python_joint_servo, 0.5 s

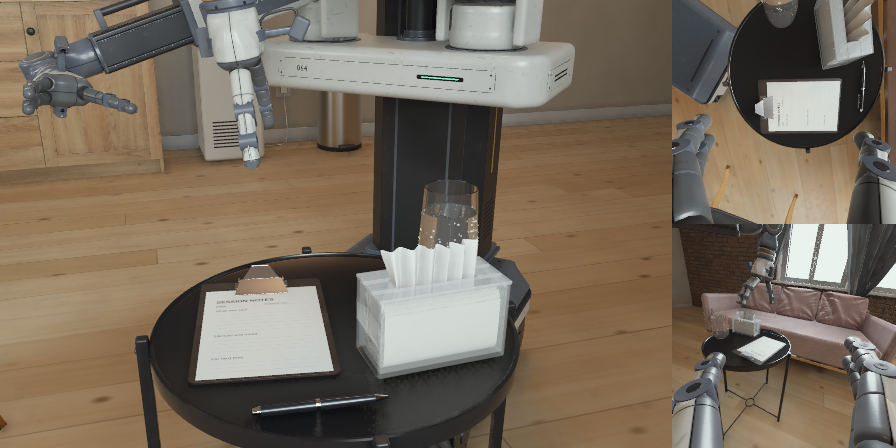R joints 39 73 149 83 -99 -28, 588 -292 734, 46 89 -7, 88 -44 18, 126, tips 0 -75 146, 12 74 147, -12 74 147. L joints -10 96 228 -5 -102 -139, 662 85 739, -10 10 -99, 85 53 -3, 126, tips 0 84 140, 12 -83 141, -12 -83 141. Torso joints 410. Camera 1292 540 925, -82 -45 -36, -48 88 0
right.servo_j([0.672, 1.271, 0.149, 1.445, -1.735, -0.497])
right.gripper.move(0.126)
right.move_thumb(0.000, -0.075, 0.146)
right.move_index(0.012, 0.074, 0.147)
right.move_middle(-0.012, 0.074, 0.147)
left.servo_j([-0.170, 1.667, 0.228, -0.086, -1.783, -2.428])
left.gripper.move(0.126)
left.move_thumb(0.000, 0.084, 0.140)
left.move_index(0.012, -0.083, 0.141)
left.move_middle(-0.012, -0.083, 0.141)
torso.move(0.410)

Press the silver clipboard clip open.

right.servo_j([0.672, 1.274, 0.148, 1.445, -1.735, -0.494])
left.servo_j([-0.169, 1.671, 0.228, -0.086, -1.787, -2.429])
left.move_index(0.012, -0.084, 0.140)
left.move_middle(-0.012, -0.084, 0.140)
torso.move(0.397)
